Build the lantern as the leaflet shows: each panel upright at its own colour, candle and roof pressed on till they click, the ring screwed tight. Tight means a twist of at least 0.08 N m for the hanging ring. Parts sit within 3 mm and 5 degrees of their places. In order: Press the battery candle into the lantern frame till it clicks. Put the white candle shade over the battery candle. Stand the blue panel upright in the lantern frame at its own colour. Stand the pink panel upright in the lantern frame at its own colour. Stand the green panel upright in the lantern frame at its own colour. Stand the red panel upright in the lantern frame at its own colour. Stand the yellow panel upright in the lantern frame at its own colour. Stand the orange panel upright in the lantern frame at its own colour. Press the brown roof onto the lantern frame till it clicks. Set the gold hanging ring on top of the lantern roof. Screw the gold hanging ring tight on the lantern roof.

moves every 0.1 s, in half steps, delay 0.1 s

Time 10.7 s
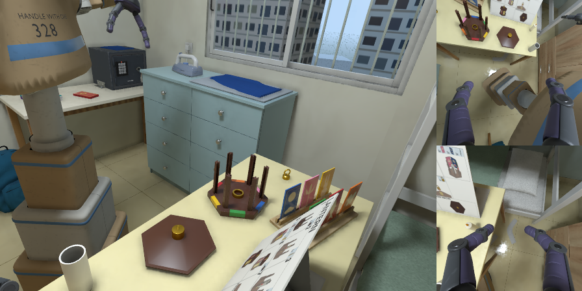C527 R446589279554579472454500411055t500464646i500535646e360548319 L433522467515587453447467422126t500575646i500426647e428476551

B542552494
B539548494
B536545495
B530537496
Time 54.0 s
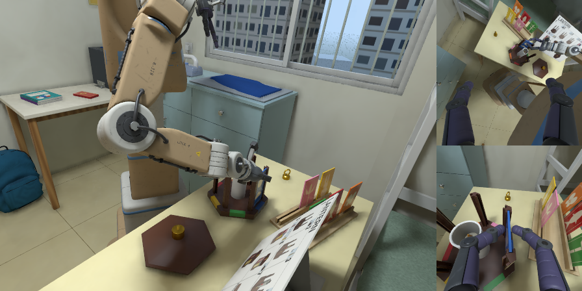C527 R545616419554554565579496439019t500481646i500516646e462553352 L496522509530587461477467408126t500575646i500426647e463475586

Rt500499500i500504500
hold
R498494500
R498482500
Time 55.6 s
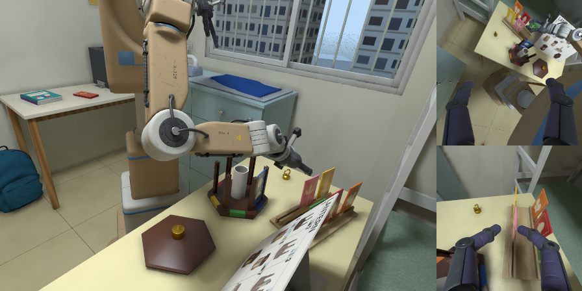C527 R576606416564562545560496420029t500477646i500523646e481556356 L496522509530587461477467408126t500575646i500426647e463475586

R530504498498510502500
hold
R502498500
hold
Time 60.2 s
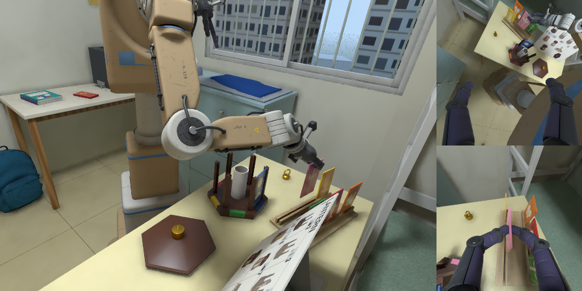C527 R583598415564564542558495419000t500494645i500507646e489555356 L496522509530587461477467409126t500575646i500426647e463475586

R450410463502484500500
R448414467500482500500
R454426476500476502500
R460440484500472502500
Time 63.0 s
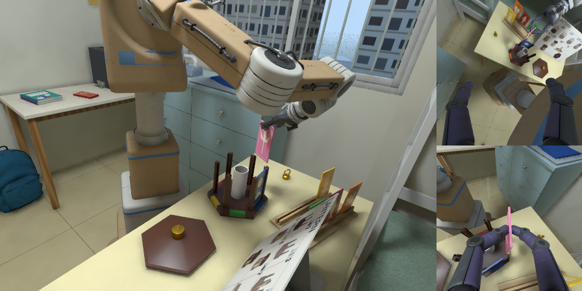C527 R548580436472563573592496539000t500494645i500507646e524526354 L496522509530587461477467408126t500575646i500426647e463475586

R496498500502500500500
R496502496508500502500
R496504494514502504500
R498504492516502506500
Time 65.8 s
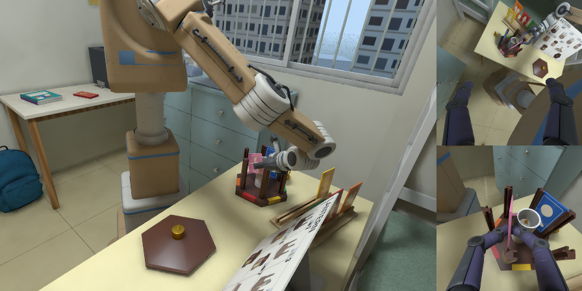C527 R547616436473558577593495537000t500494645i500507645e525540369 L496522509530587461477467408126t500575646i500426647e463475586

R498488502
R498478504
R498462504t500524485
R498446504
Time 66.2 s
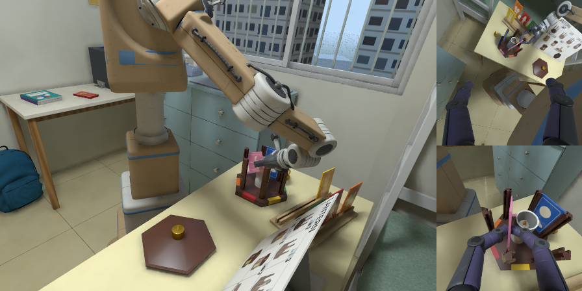C527 R548614436473558576593495537000t500494645i500507646e525539368 L496522509530587461477467408126t500575646i500426647e463475586

R498434502
R496428500
R496418500
R496410502500498500500
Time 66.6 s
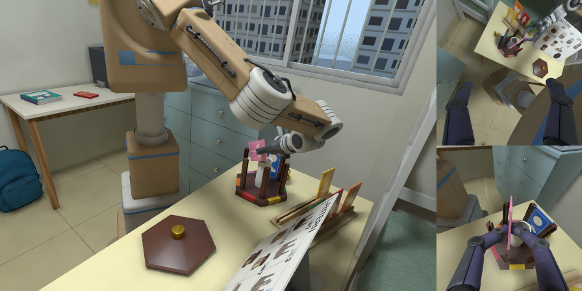C527 R548601436473559576593495537000t500494645i500507646e523536361 L496522509530587461477467408126t500575646i500426647e463475586

R490414502498494498500
R484424502496488498500
R476440500492480496500e522462496
R470456500486474494500e530458506
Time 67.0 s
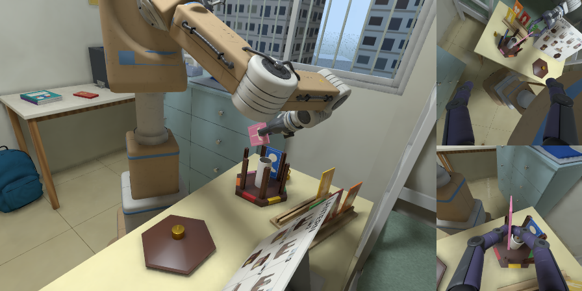C527 R546584436470562573590494542000t500494645i500507646e523529355 L496522509530587461477467408126t500575646i500426647e463475586

R466468500482470492500e532458514
R464470500482466490500e536458522
R464474502482466490500e536460526
R466476504482466488500e536458530
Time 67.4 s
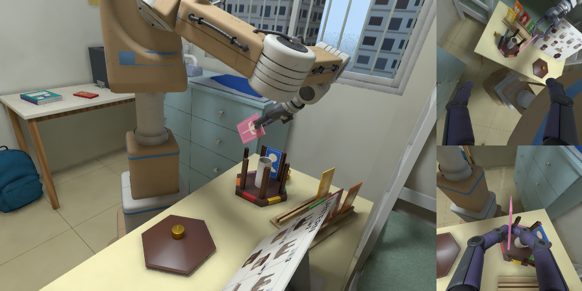C527 R539578435460572557579495561000t500494645i500507646e529520357 L496522509530587461477467408126t500575646i500426647e463475586

R470478506482466488500e538458538
R474480508484468486500e538460542
R476482510484466486500e534462546
R478484512484466484500e535456552
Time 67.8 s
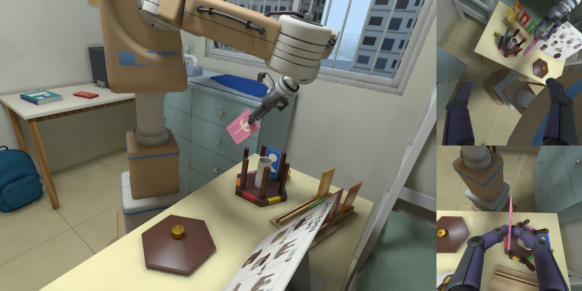C527 R534575436457582538562496579000t500494645i500507646e536512363 L496522509530587461477467408126t500575646i500426647e463475586

R482486516486466484500e535454558
R486488518486468482500t500524484i500467479e531450560
R490490522488468482500e527448564
R496492524490468482500e523450566
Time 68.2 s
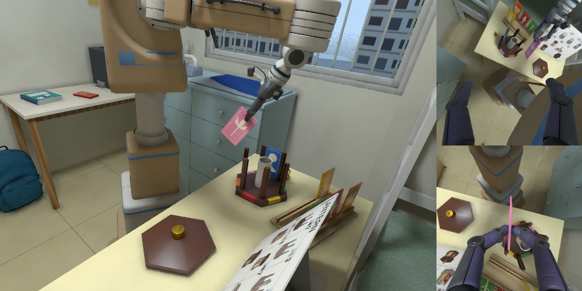C527 R531573438461590519541499591000t500494645i500507646e542502373 L496522509530587461477467408126t500575646i500426647e463475586

R500496526492466480500e515448572
R504500530492466478500e513448574
R508502532492468478500e507448578
R512504534494468478500e501454578
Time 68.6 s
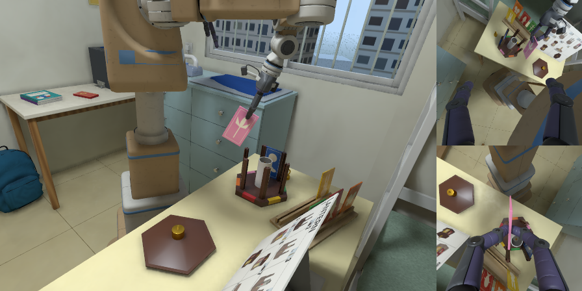C527 R532574444472596505518500598000t500494645i500507646e546491387 L496522509530587461477467408126t500575646i500426647e463475586

R516502536496468478500e499470572
R518506538498466478500e497484568
R522510540498468478500e495490566
R526512542500468478500
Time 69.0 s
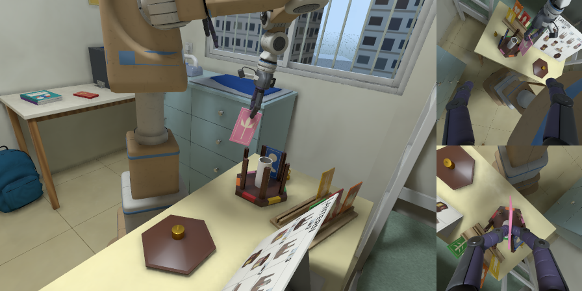C527 R536575452486599497494502600000t500494645i500507646e546485402 L496522510530587461477467408126t500575646i500426647e463475586

R528512544502468478500
R530514544502466478500
R528514540502470478500
R526512538504472480500
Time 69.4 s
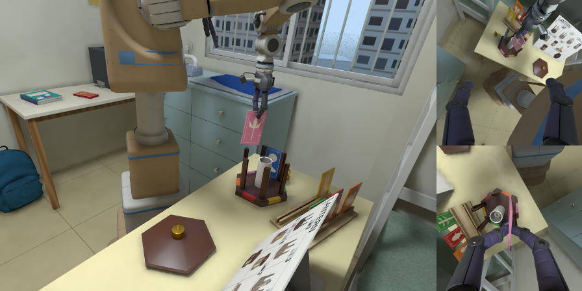C527 R543579461502600496471504596000t500494645i500508646e544484415 L496522510530587461477467408126t500575646i500426647e463475586

R518508526504480486500
R512504514502488490500
R504500506
R500498502500498498500
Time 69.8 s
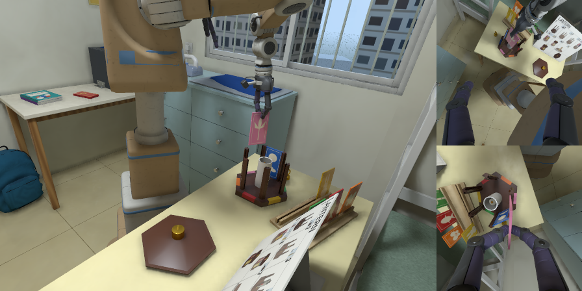C527 R547581467512599499460506591000t500494645i500508646e543485420 L496522510530587461477467409126t500575646i500426647e463475586

hold
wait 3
R498498496
R498498494
hold
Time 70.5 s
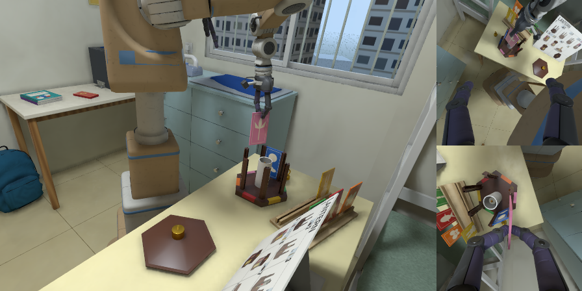C527 R547581467512599499459506591000t500494645i500508646e542485421 L496522510530587461477467409126t500575646i500426647e463475586

hold
hold
R494500494506498498500
R490502492510498496500
R488502490510498494500
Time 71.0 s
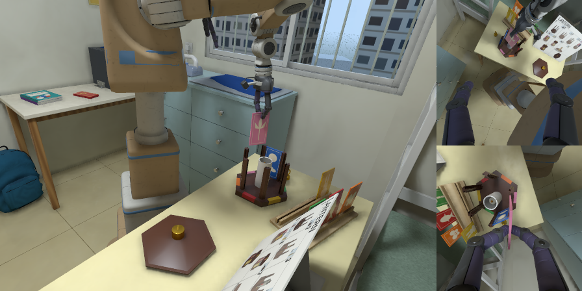C527 R547581466512599500459505591000t500494645i500508646e543485419 L496522510530587461477467409126t500575646i500426647e463475586

R490504492510498494500
R492508494
R494510496
R494506496t500525484i500467480
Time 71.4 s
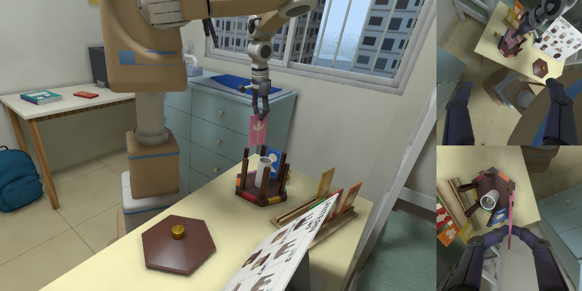C527 R545582465516599507458500591000t500494645i500508646e544486415 L496522510530587461477467409126t500575646i500426647e463475586

R494504496
R498506498500500504500
R504508500498500506500
hold
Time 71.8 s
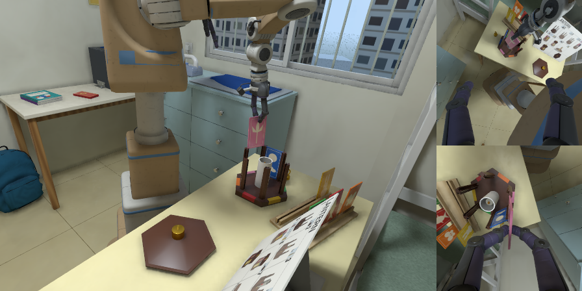C527 R545584465515599507458500591000t500494645i500508646e544488415 L496522510530587461477467409126t500575646i500426647e463475586

R500500500500500502500
hold
hold
R502510498498500502500
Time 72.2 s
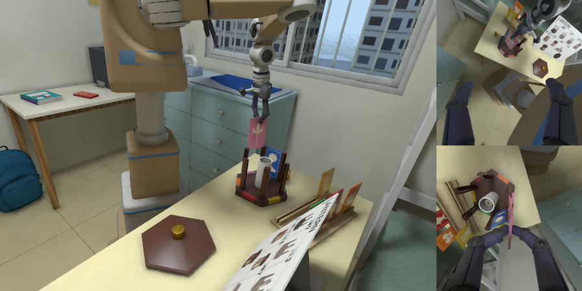C527 R546585465512599506458500591000t500494645i500508646e544489415 L496522510530587461477467409126t500575646i500426647e463475586

R504528500498500504500
R504554500498500506500
R502572500e498548518
R502586498
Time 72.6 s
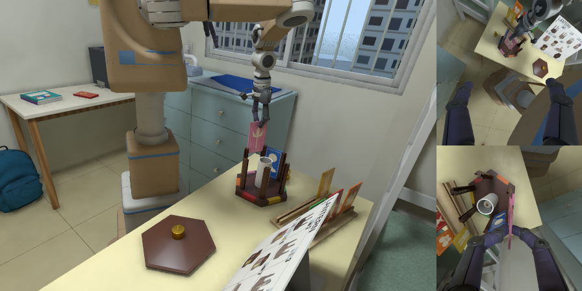C527 R546592466510599505458500591000t500494645i500508646e544493417 L496522510530587461477467409126t500575646i500426647e463475586

R500588498
R498580496
R498570496
R498546498
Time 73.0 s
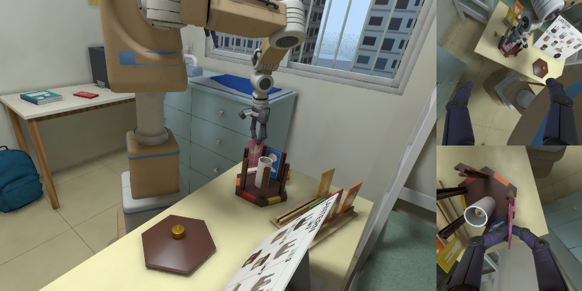C527 R547610466509600504458500591000t500494645i500508646e543506420 L496522510530587461477467408126t500575646i500426647e463475586

R498520498
R498504498
hold
R498498498
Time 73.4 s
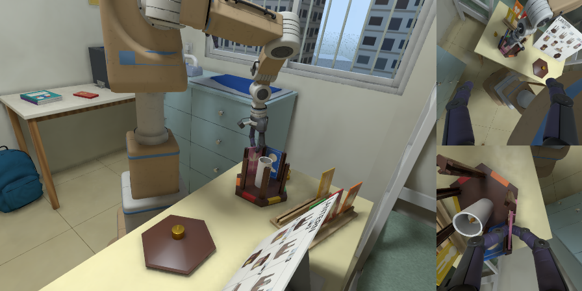C527 R547616466509599505458500591000t500494645i500508646e542511421 L496522510530587461477467409126t500575646i500426647e463475586

hold
Rt500519489i500474486
Rt500507497i500490496
Rt500499500i500501500
Rt500497500i500503500
Rt500495500i500504500
Rt500485500i500514500
Rt500485500
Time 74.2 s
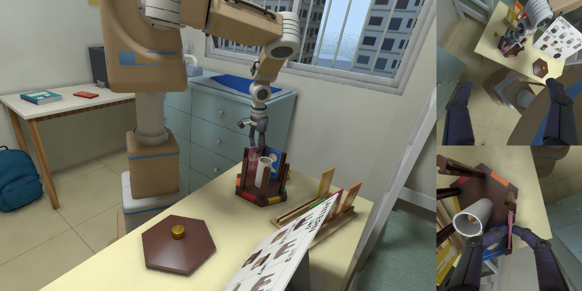C527 R547617466509599505458500591004t500490645i500511646e542511421 L496522510530587461477467409126t500575646i500426647e463475586

Rt500490500i500509500
hold
hold
R498494498
